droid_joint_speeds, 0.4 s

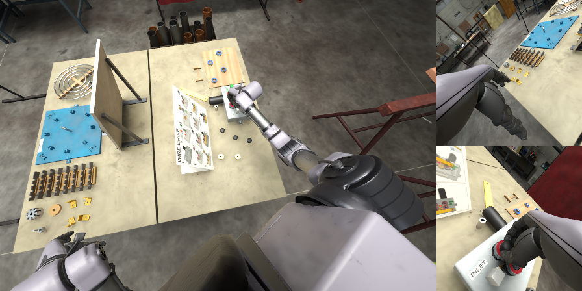R joints 9 24 88 17 -60 11, 533 -445 97, 0 0 -100, 98 -19 0, 21, tips 15 28 124, 22 64 125, 5 64 125, -12 42 56, -28 39 51. L joints -3 29 140 3 -109 49, 380 394 288, 0 0 -100, -78 -63 0, 96, tips 15 12 123, 26 -105 124, 5 -106 125, -16 -106 122, -40 -102 103. Torso joints 637. Base. Camera 199 -34 842, 24 -21 -95, -66 -75 0

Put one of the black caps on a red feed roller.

[0.00, 0.00, -0.02, 0.00, 0.01, -0.01, 0.94, -0.002, -0.019, 0.007, 0.002, 0.009, 0.003, 0.000, 0.009, 0.005, 0.000, 0.000, 0.000, 0.000, 0.000, 0.000, 0.00, 0.00, 0.00, 0.00, 0.00, 0.00, 0.00, 0.000, 0.000, 0.000, 0.000, 0.000, 0.000, 0.000, 0.000, 0.000, 0.000, 0.000, 0.000, 0.000, 0.000, 0.000, 0.000, 0.000, 0.000, 0.000]
